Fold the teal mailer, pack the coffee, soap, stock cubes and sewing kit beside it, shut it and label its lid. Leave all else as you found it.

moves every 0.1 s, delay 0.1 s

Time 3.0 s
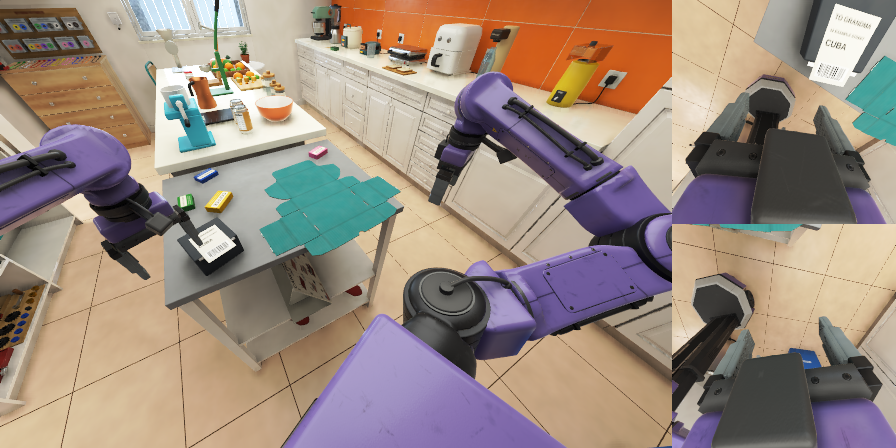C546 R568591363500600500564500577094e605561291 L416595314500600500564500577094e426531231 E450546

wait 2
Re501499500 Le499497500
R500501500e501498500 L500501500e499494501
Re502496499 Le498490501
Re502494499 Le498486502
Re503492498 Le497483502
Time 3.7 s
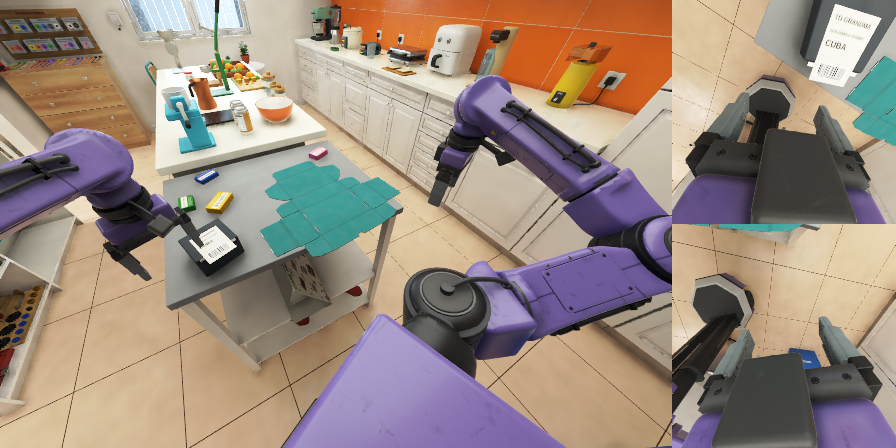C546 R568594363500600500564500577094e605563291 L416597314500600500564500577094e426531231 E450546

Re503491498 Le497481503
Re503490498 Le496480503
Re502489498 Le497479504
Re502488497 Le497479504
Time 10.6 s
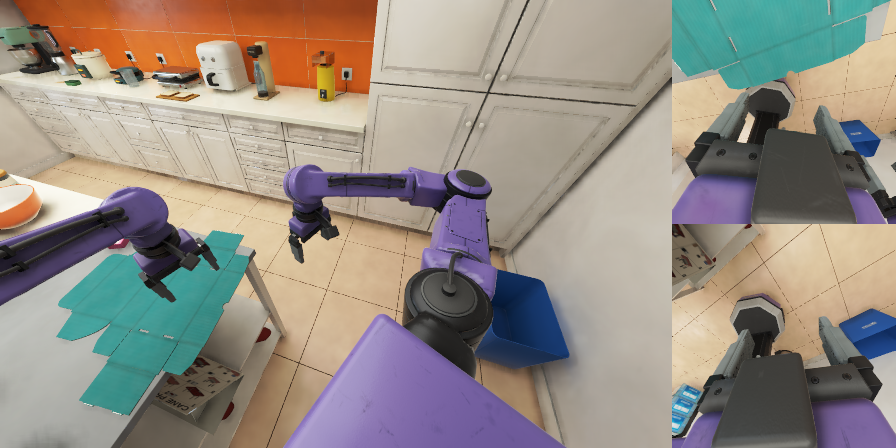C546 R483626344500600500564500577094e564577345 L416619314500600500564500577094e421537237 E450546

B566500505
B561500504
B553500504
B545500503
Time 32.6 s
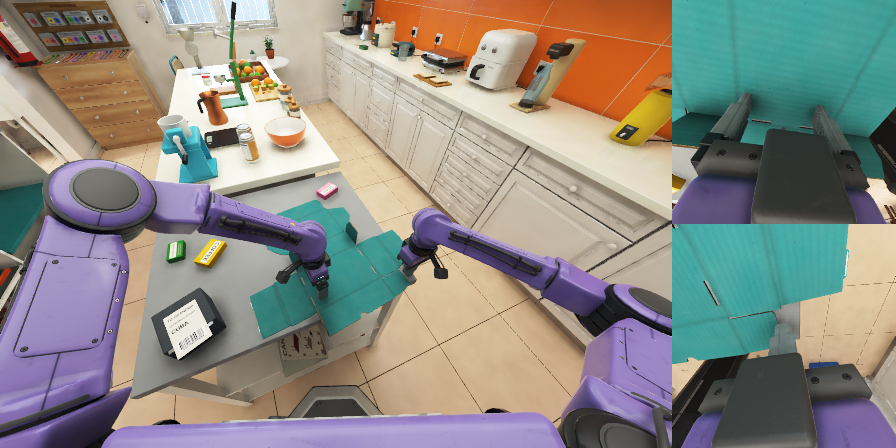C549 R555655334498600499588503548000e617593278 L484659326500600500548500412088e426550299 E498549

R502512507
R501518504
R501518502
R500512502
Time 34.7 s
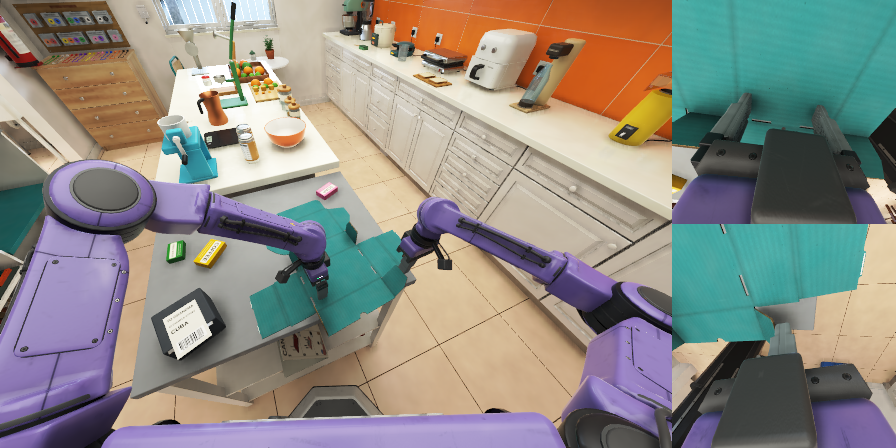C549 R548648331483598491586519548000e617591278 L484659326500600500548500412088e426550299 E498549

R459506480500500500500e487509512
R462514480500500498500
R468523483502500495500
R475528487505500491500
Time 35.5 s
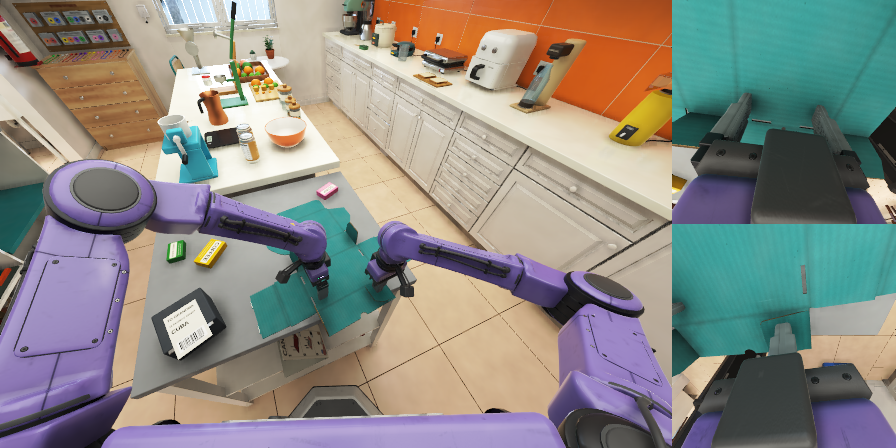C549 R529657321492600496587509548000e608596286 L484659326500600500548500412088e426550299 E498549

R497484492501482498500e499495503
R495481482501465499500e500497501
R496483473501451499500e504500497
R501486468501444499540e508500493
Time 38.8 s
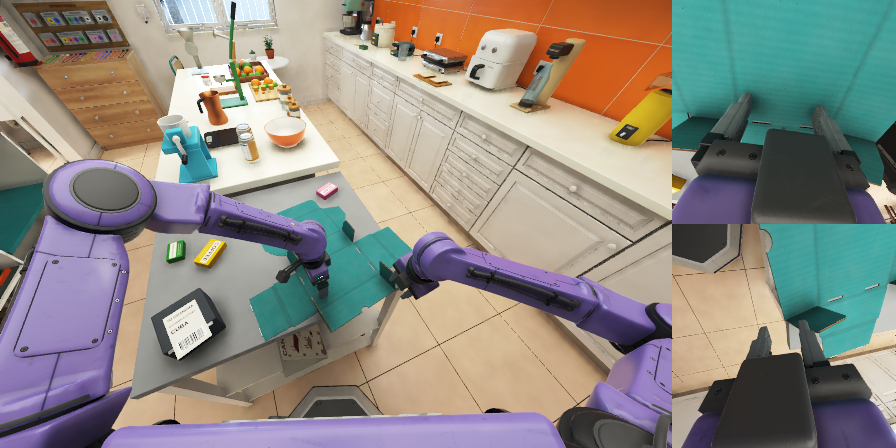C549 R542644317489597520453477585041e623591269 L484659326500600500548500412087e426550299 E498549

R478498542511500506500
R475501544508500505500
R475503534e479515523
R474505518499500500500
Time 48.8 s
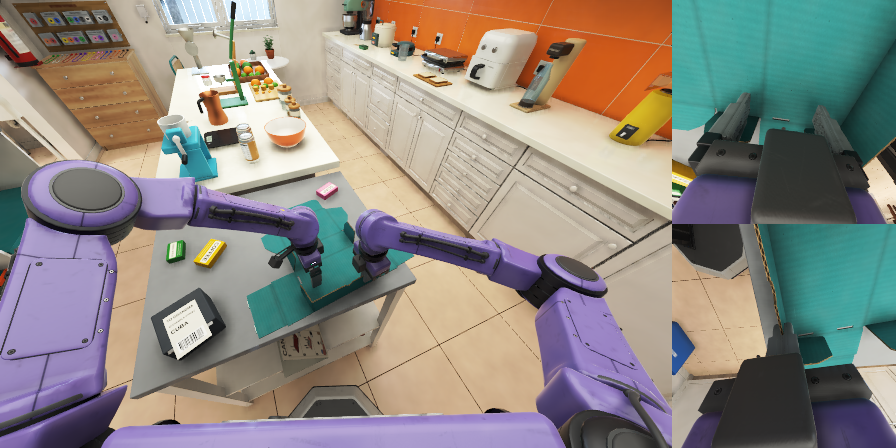C549 R521647324500600502452498588002e599594293 L478654335500600500547500412091e421550298 E498549

L456507517e473509495
L467499498e475497491
L483488488
L498478487
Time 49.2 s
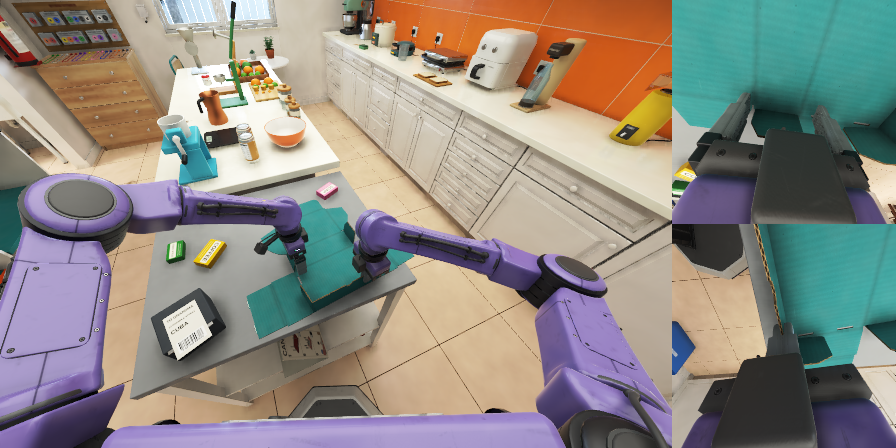C549 R521647324500600502452499588002e599594293 L466656344500600500548500412091e415554297 E498549

L504474488
L507473488
L509475484499499500493
L511477480
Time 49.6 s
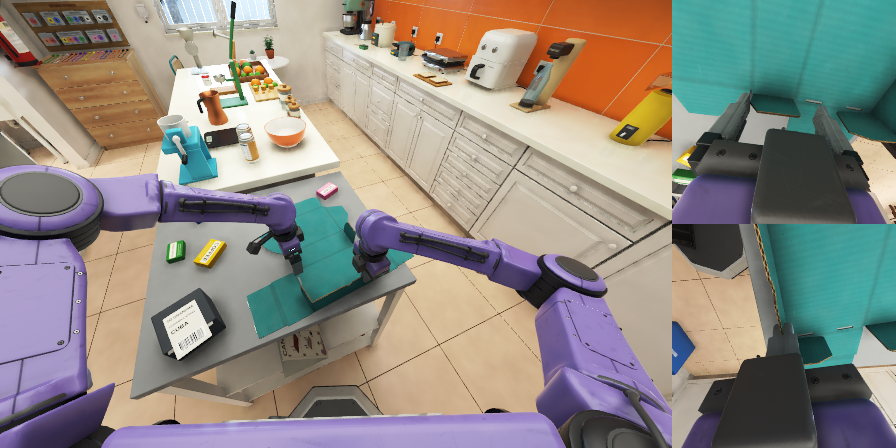C549 R521647324500600502452499588002e599594293 L466648340500600501548501412092e412548293 E498549

L513481476499500500488e500485492
L514485476e501487493
L514491475499500500495e501488494
L515496474e505489496
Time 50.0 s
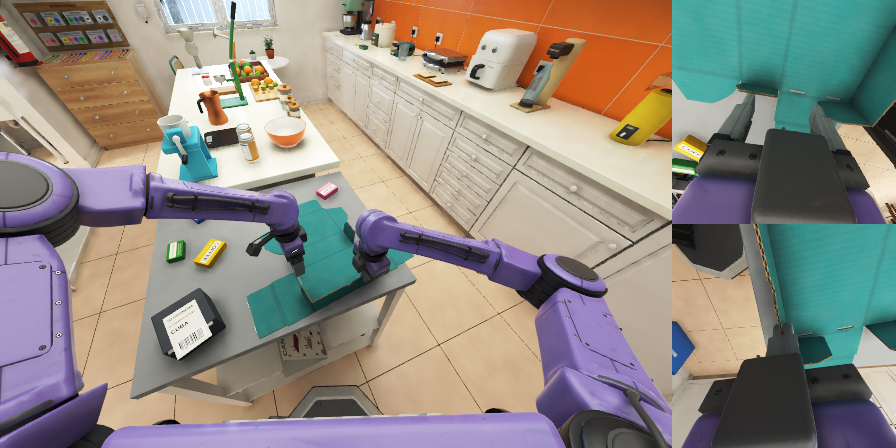C549 R521647324500600502452498588002e599594293 L469641334500600501548501412078e412542291 E498549

L515500473499500500497e507491498
L514504475
L512508478
L508511485
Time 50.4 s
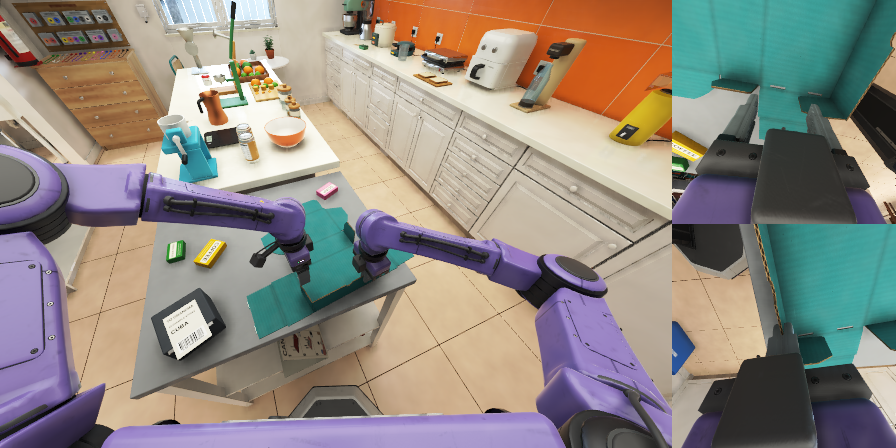C549 R521647324500600502452499588002e599594293 L474640325500600500548500412070e414539290 E498549

L505513491
hold
L502511496
hold
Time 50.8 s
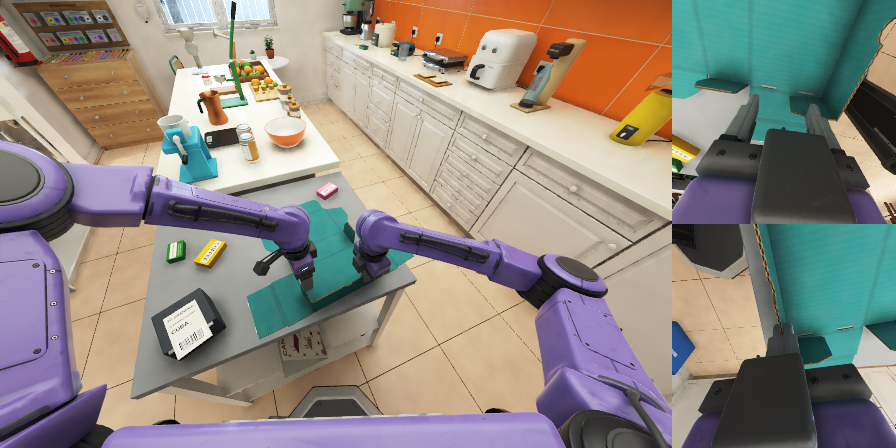C549 R522647324500600502452499588002e600594293 L476642322500600500548500412068e415539290 E498549

hold
L501498496
L499488500501499500522
L489485518e491498495
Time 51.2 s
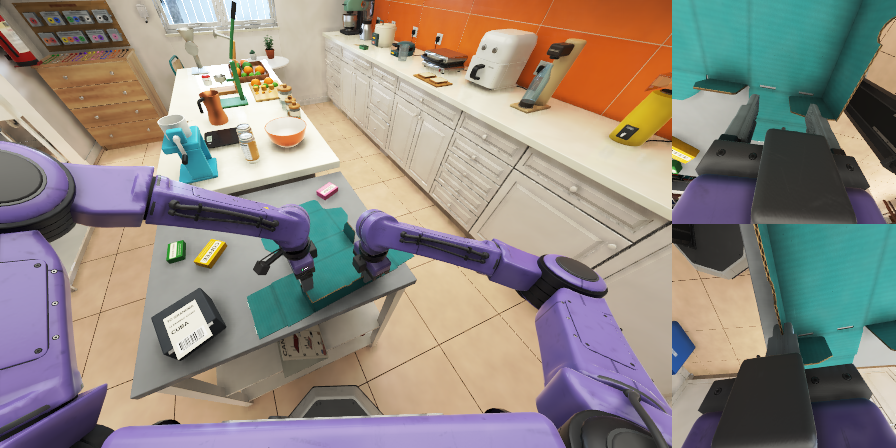C549 R522647324500600501451499587003e600594293 L476642322500600499548499412068e415539290 E498549

L478485542e486507498
L468491559e485517504
L464499563e489521508
L471514550e495523511
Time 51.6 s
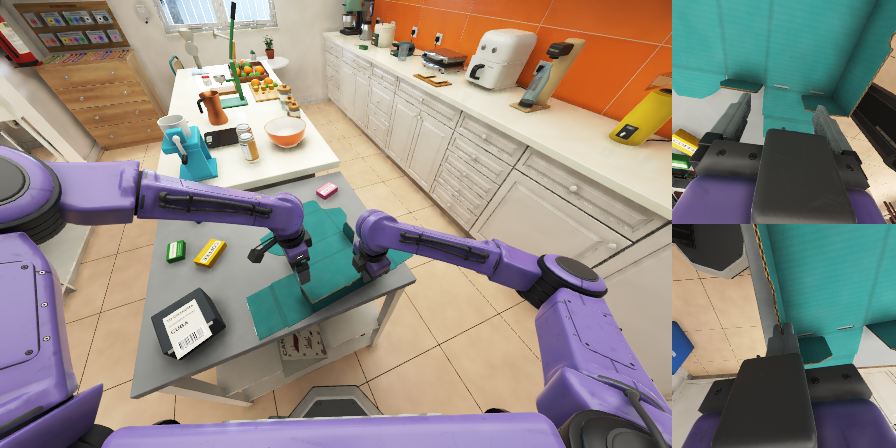C549 R521647324500600502451498587002e599594293 L471638330500600500549500413089e412540290 E498549

L481532532e501526514
L491549516e507529516
L496556507e508529515
L498544502
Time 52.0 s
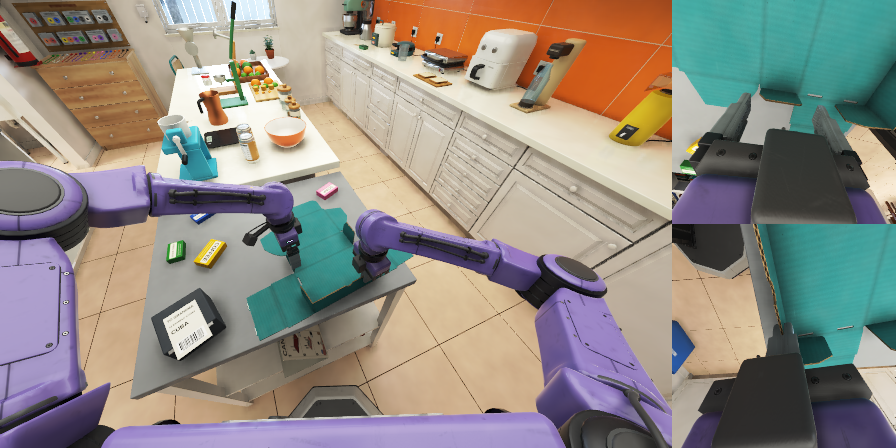C549 R521647324500600501451499587002e599594293 L464644342500600500549500413089e411548293 E498549

L500527501500500500500
L500511500
hold
hold
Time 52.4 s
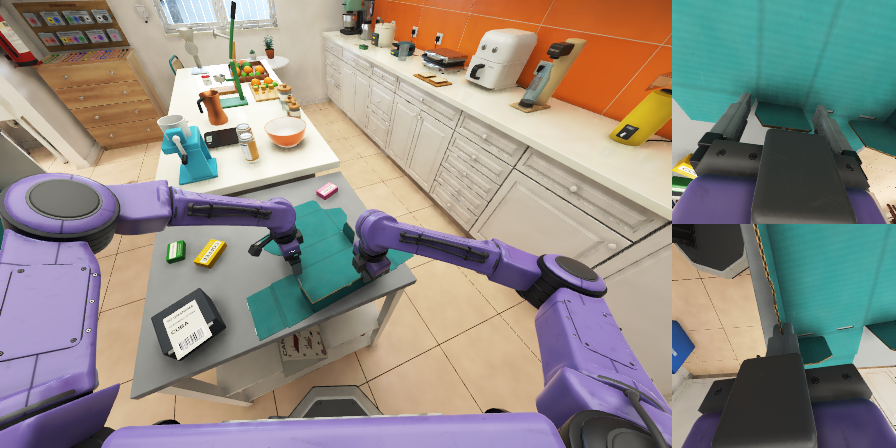C549 R521647324500600501451499587002e599594293 L464655343500600500549500413089e413553296 E498549

hold
L501494496
L503487492500499500500
L504480489
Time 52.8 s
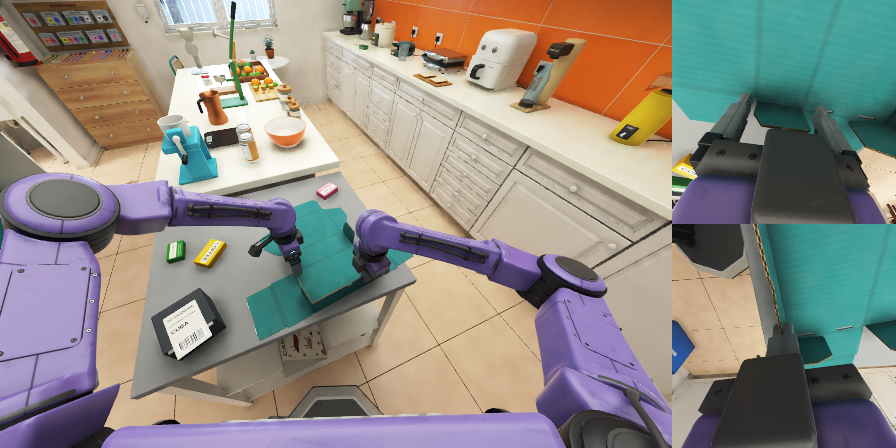C549 R521647324500600501451499587002e599594293 L464654341500600500549500413089e413552295 E498549

L505476489
L506475488
L509475484499500500494
L512478480e498484491
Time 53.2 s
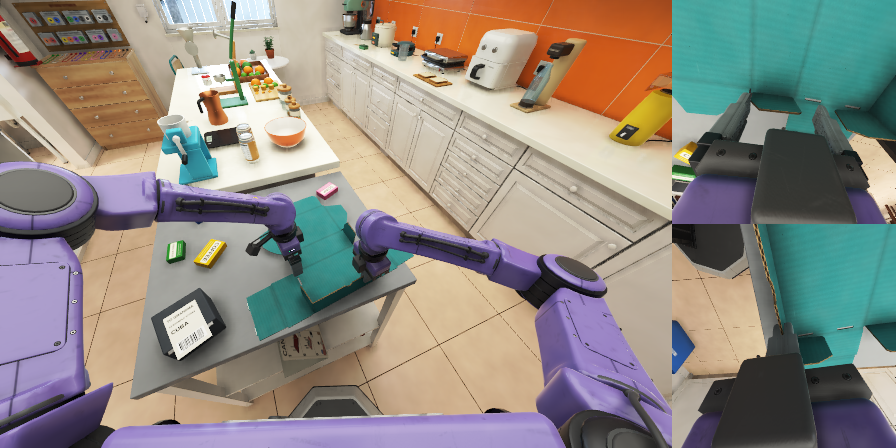C549 R521647324500600501451499587003e599594293 L466647339500600501550501413090e412547293 E498549

L514481476499500500493e499486492
L515487474
R499508499 L515490475499500500495
L516496474
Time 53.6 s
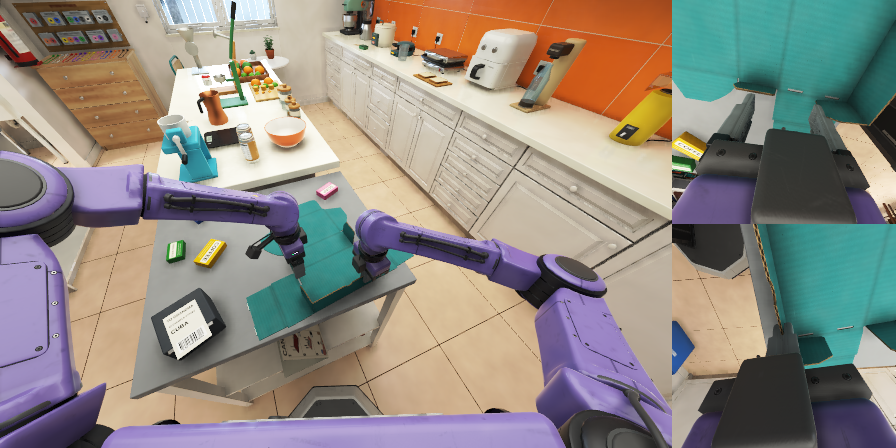C549 R521647324500600501451499587002e599594293 L470641332500600501550501413074e412542291 E498549

L516500474499500500497
L515505475
L512508478
L509511485
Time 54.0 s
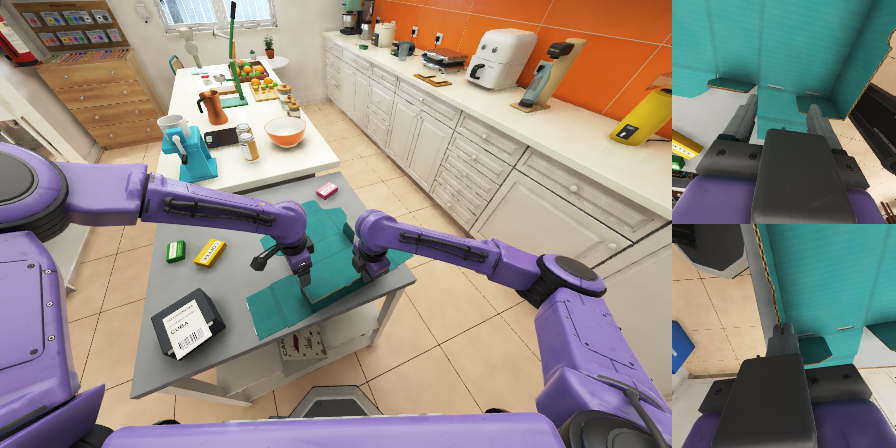C549 R521647324500600501451499587002e599594293 L474641323499600500550500413071e414539290 E498549

L505512491
L503511495
hold
L502511496
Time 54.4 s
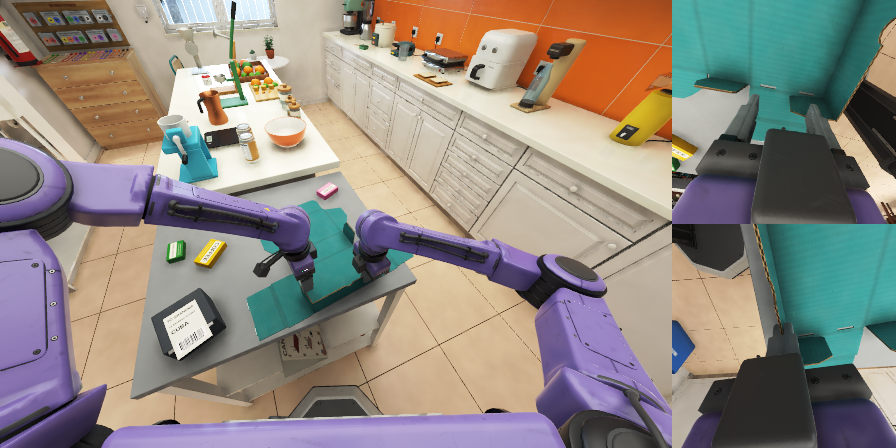C549 R521647324500600501451499587002e599594293 L476642321499600500549500413068e416538290 E498549

hold
L501511496500500500503
L501510496501500500503
hold
hold
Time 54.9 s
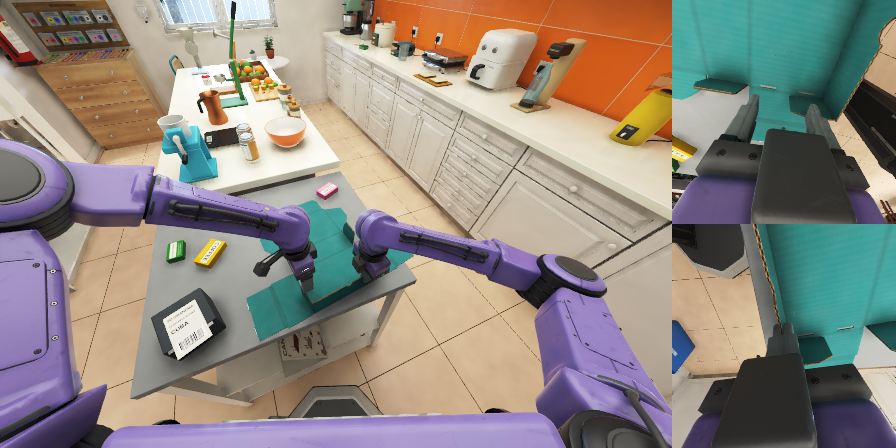C549 R521647324500600501451499587002e599594293 L476642321500600499549499413068e416538290 E498549

hold
L501499496e498500499
L500489499500499500520
L492486514
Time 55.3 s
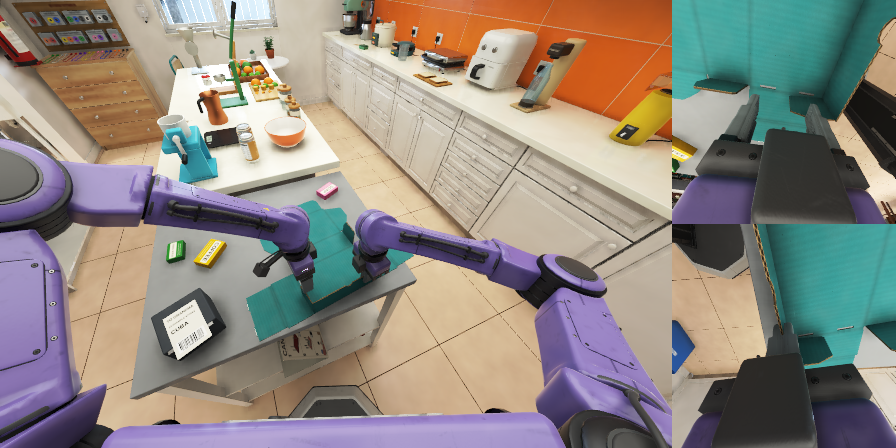C549 R521647324500600501451499587003e599594293 L476642321500600500549500413069e415538289 E498549

L483486534
L474491549
L471496555e489516505
L472503551e491520508
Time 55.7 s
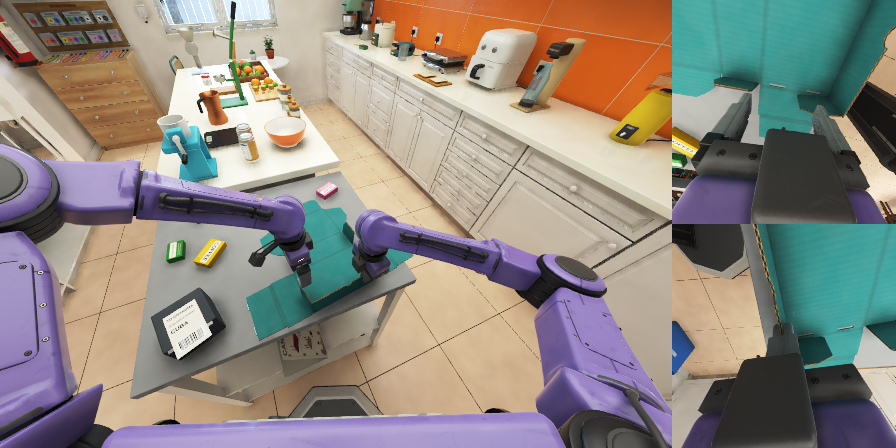C549 R521647324500600501451499587002e599594293 L472638327500600500550500413087e413538289 E498549

L476510543
L484525529
L491537516
L497547506
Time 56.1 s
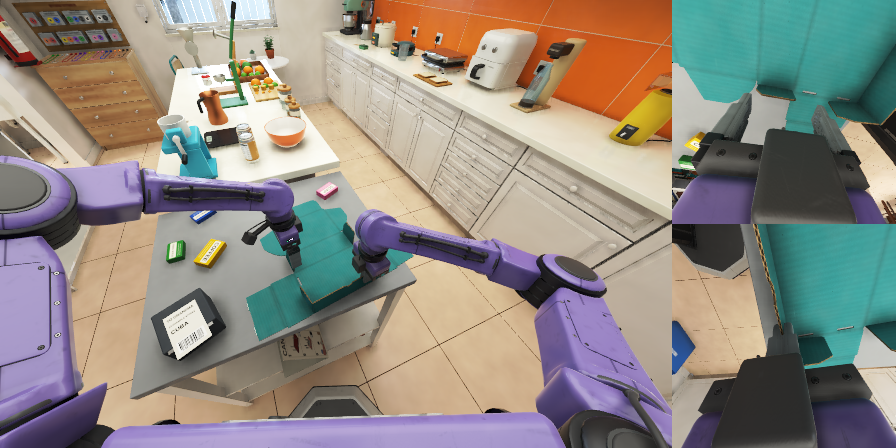C549 R521647324500600501451499587002e599594293 L465640341500600500550500413087e411545292 E498549

L500548501
L502536498e505518509
L502521496
L503504495
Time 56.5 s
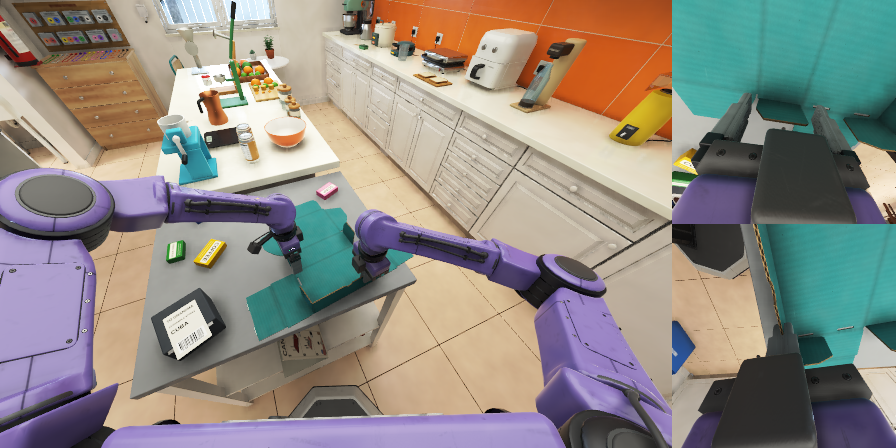C549 R521647324500600501451499587002e599594293 L464654342500600500550500413087e413552296 E498549

L502493495
L502486496
L502482494
L504481491
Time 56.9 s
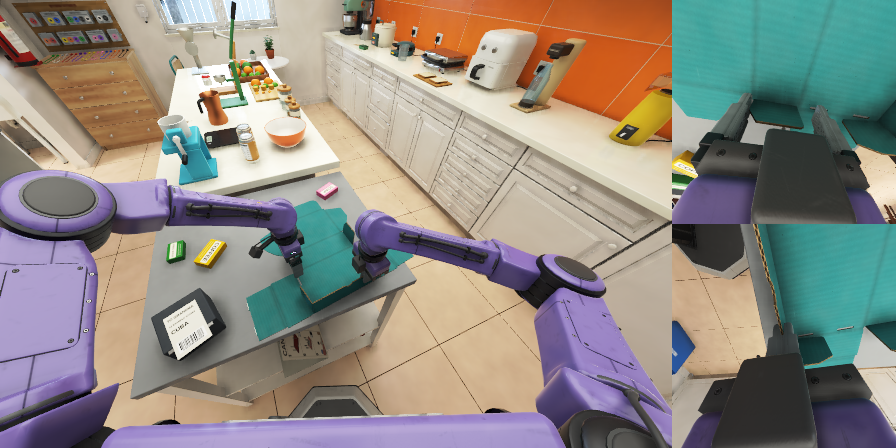C549 R521647324500600501451499587002e599594293 L465653341500600500550500413088e413551295 E498549

R500508499499502500500 L505481489
L505486491
L503492493
hold
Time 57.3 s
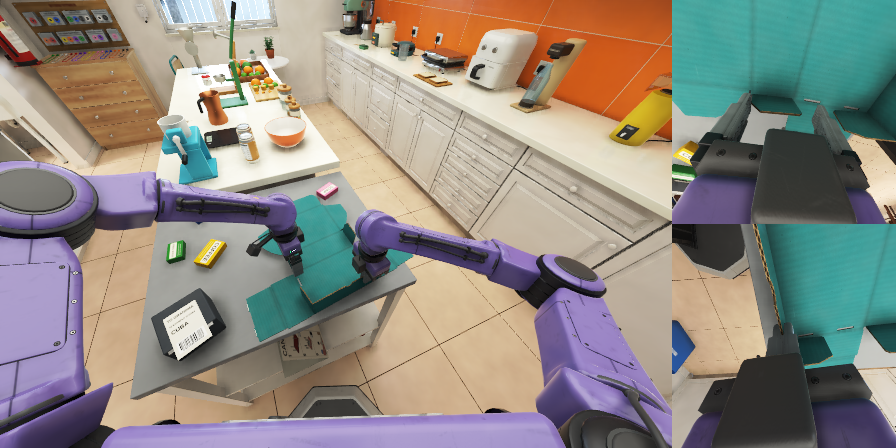C549 R521647324500600501451499587003e599594293 L466647338500600501550501413089e412547293 E498549

hold
hold
hold
R500510499 L502502497
R500512499e498509498 L503501496
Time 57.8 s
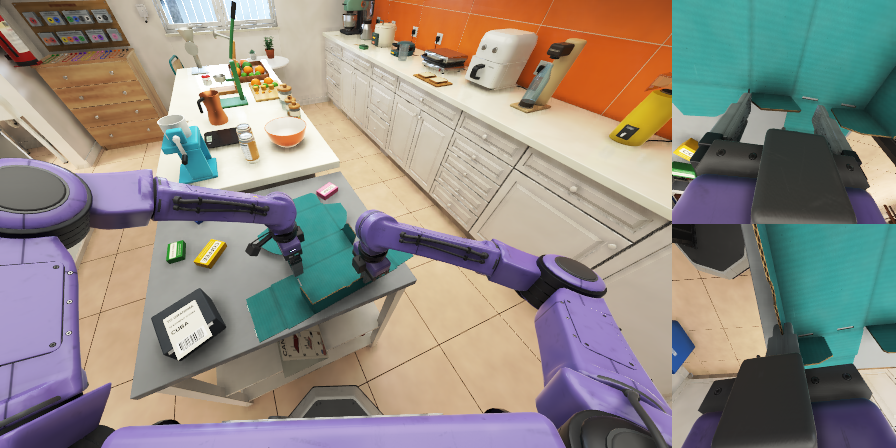C549 R521647324500600501451499587002e599594293 L466646338499600501550501413089e412546292 E498549

L505499493
R500513499 L507496489
L509494486
L510493483e499494496
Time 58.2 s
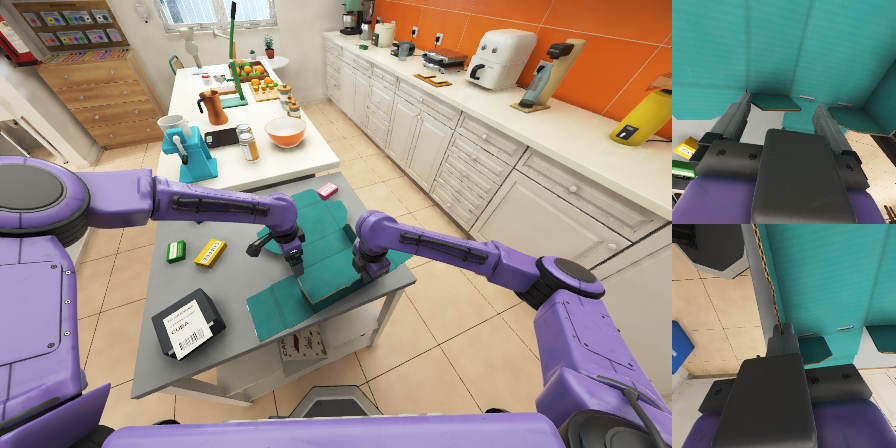C549 R521647324500600501451499587003e599595293 L467645336499600501550502413089e413545292 E498549

R500512500 L511493482e499494496
L511494481
L509496485
hold
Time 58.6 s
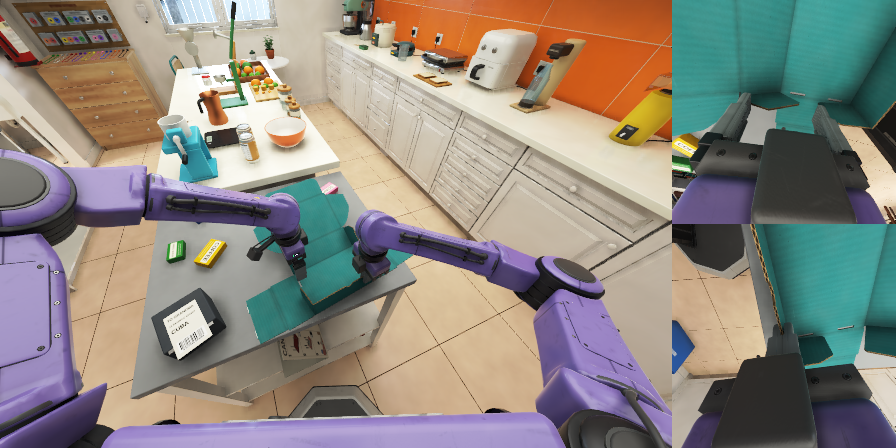C549 R521647324500600501451499587003e599595293 L470642332499600502550502413089e413542291 E498549

hold
hold
hold
L505502493498498499500
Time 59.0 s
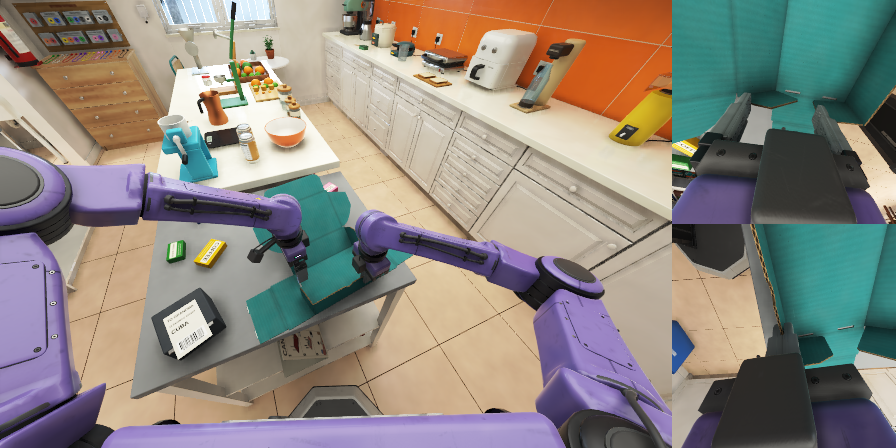C549 R521647324500600501451499587003e599596293 L470641331499600502550502413089e413541290 E498549

L507500488498497499500
L509500483
L509501481497498499497
L509503480
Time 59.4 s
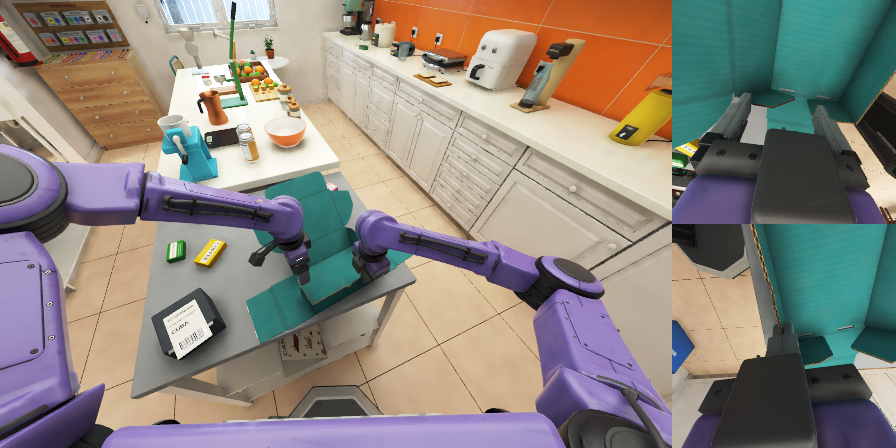C549 R521647324500600501451499587003e599596293 L472640327499600502552502415088e414538290 E498549

L509505481497500499491
L509508482
L508510483498500499488e503502502
L507512486
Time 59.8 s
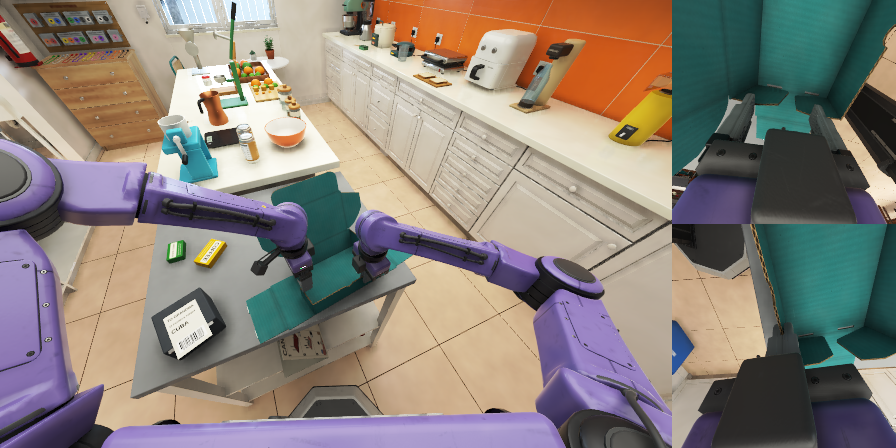C549 R521647324500600501451499587003e599596293 L475640322499600502552502415069e415537289 E498549

L506512488498500499496
L504512492
L503512495
hold
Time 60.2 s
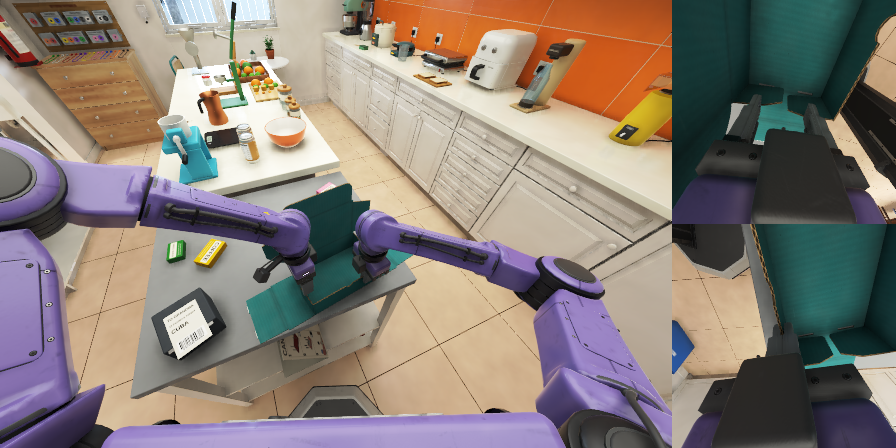C549 R521647324500600501451499587003e599596293 L476642319500600501552501415062e416537289 E498549

hold
hold
R499509500499503500519 L502512497
R499504500 L501512498
R499487500
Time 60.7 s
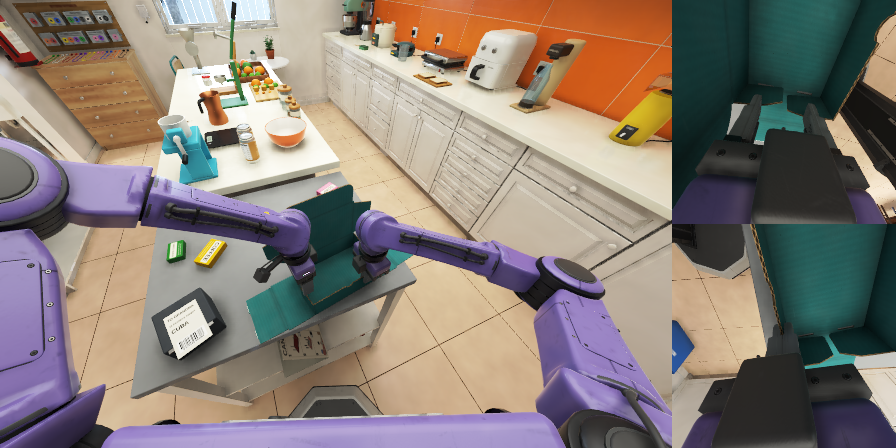C549 R521647324500600501451499587003e599595293 L476642319500600501552501415061e416537290 E498549

R502470503499505500500
R514465516499516500500e507477502
R530471532499529500500e514479496
R542484544498540500500e515485493
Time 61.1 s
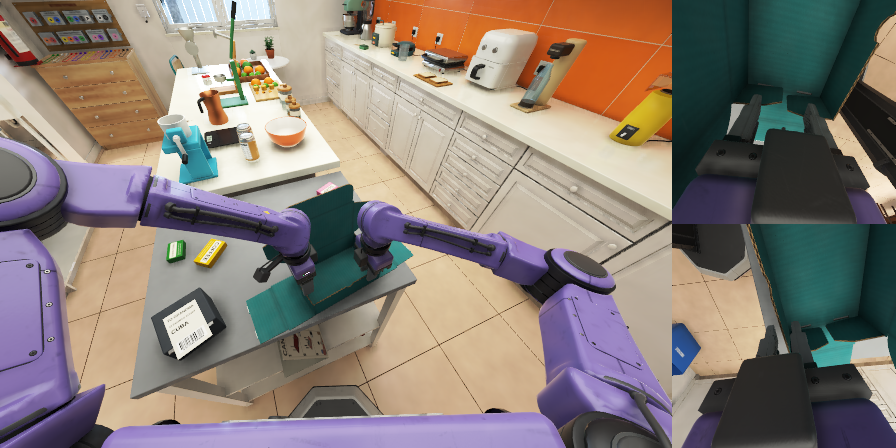C549 R523639326500600501458499591022e600591294 L477642319500600500552500415062e416537289 E498549

R548493551498546500500e515487492
R549502552499547500500e512491493
R548510552499547500478e507497495
R547516552499546500500e503502497
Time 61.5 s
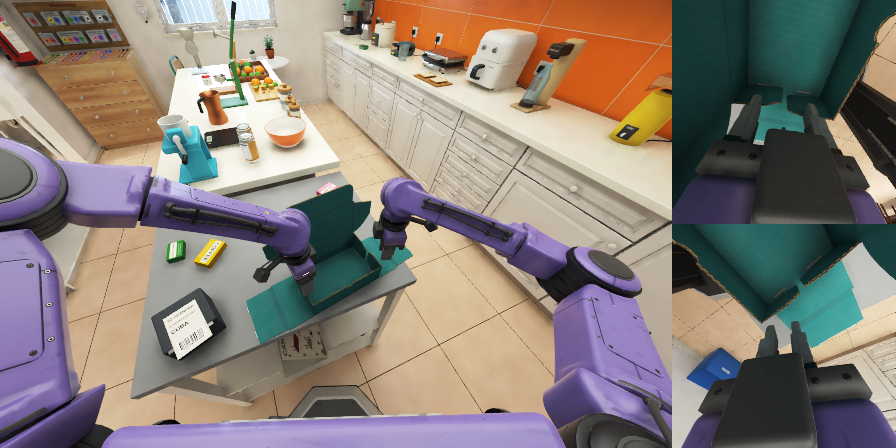C549 R537637340499600499504501600021e604587292 L476642319500600500552500415062e416537289 E498549

R547519553499546500500
R546522552500545500500
R544525550500545500500
R537534544500545500500e488509507
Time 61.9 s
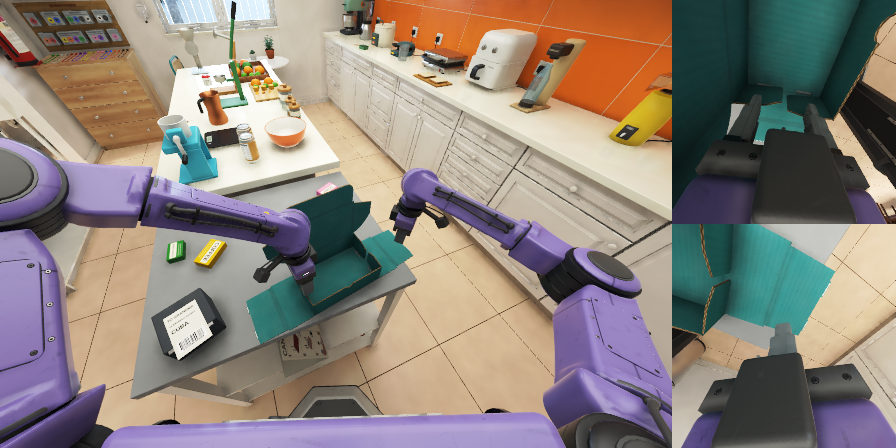C549 R553644358498600498556503583000e604587292 L476642319500600500552500415062e416537289 E498549

R527543535500544500500e485513508
R516546523500534500500e486517506
R507542513500522500500e489516503
R498530504498511503500
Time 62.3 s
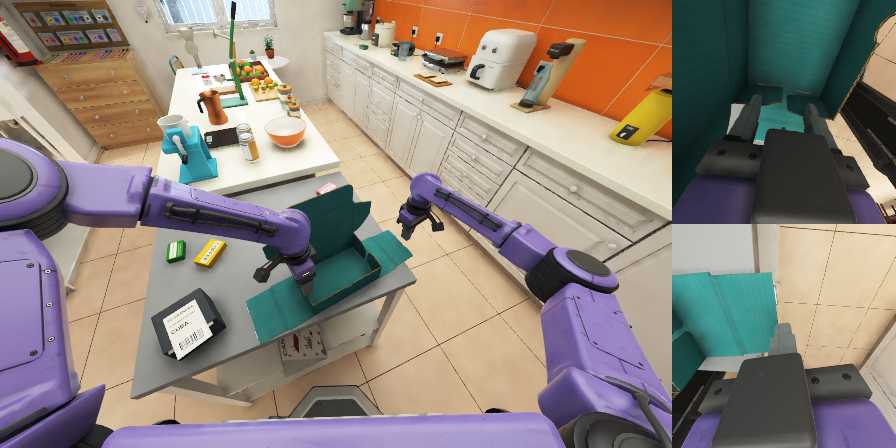C549 R560656366497600498584503555000e600591294 L476642319500600500552500415062e416537289 E498549

R492519498496504507500
R491510496495501508500
R493504497496500508500
R495496498496500507500
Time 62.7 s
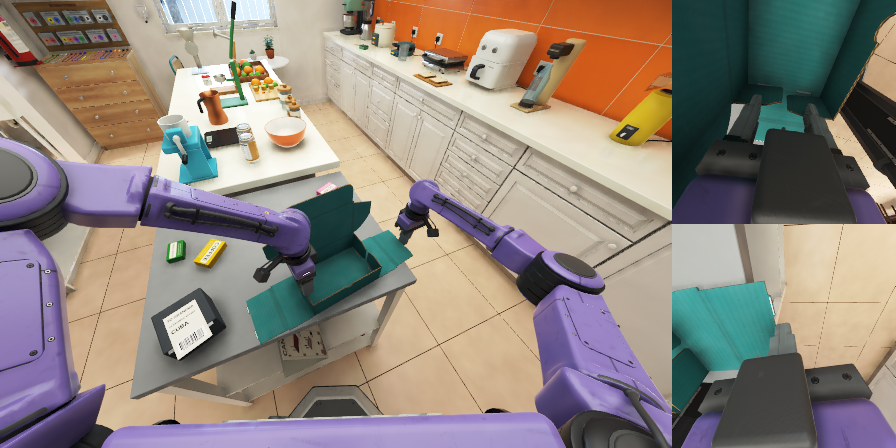C549 R558660366492600495585510551000e598593294 L476642319500600500552500415062e416537289 E498549

R494488497496500506500
R492478496497499505500
R490472495497499505500
R486470493497499506500e504492500
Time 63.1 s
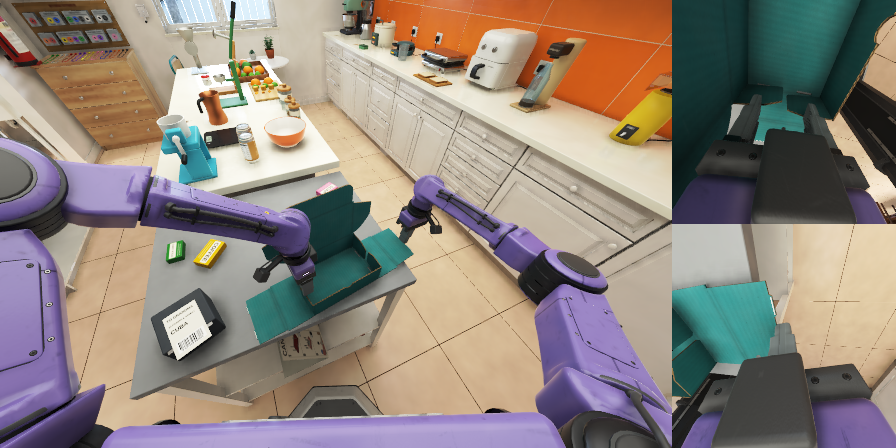C549 R557656365486599492585516550000e598592294 L476642318500600500552500414062e416537289 E498549

R482472491495499508500e502495500
R479478490493500511500
R476485488492499513510
R475494487493499511508
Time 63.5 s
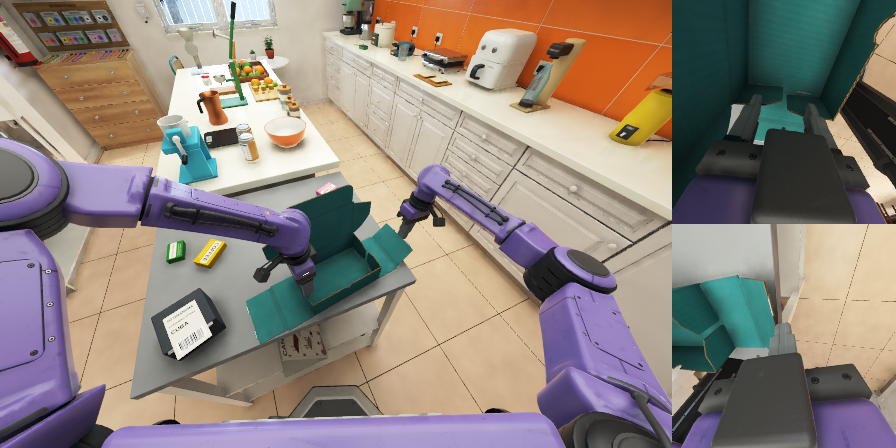C549 R554648363478597487583525549000e600590294 L476642319500600500552500414062e416537289 E498549

R475499487496499507505
R478501488
R482501490
R488500493
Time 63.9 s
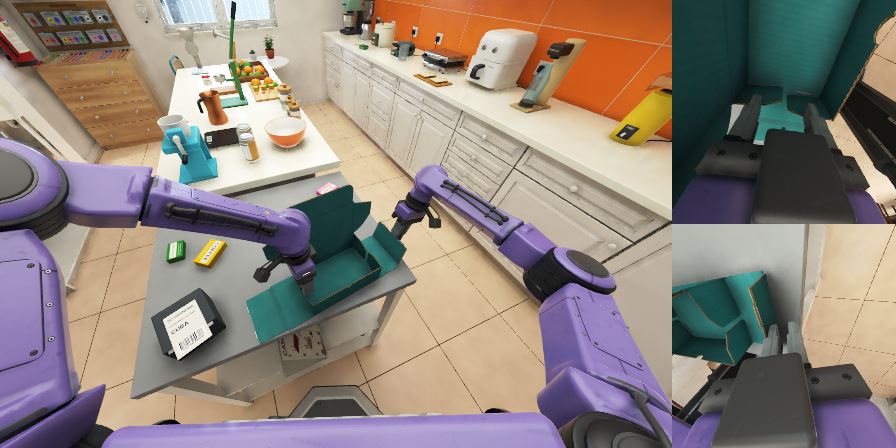C549 R547647359471594483581534549014e600590294 L477642319500600500552500414062e416537289 E498549

hold
hold
hold
hold
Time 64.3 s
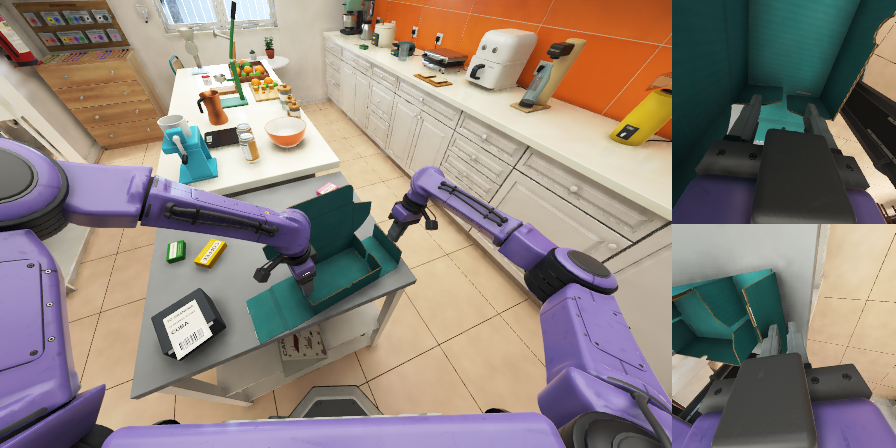C549 R544646358471594483581534549014e600590294 L477642319500600500552500414062e416537289 E498549

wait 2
R496494496502501496509
R491486491504501492518
R484478487507501488500e505486500
R479475485508501486509e501487502 L500512498500499500500
